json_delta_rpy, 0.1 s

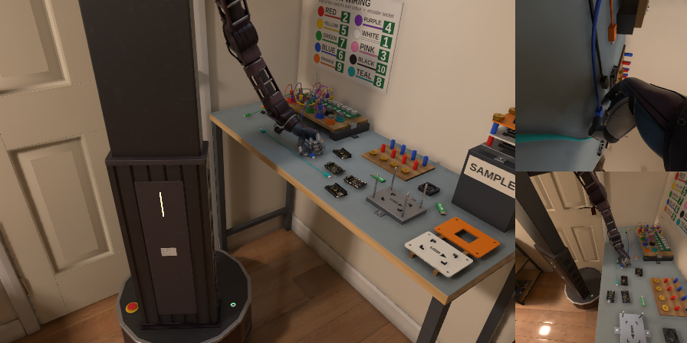R 59 -463 804, -76 -10 -64, 13 -99 0, 11, tips 15 23 91, 15 57 91, 5 37 62, -8 33 55, -18 33 50. Base. Camera -1058 -228 1446, 85 -4 -53, -4 -100 1

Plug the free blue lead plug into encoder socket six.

{"arm": {"grip": 0.13, "thumb": {"thumb_x": 0.0, "thumb_y": 1.1, "thumb_z": -0.1}, "index": {"index_x": 0.0, "index_y": -1.0, "index_z": 0.5}}}
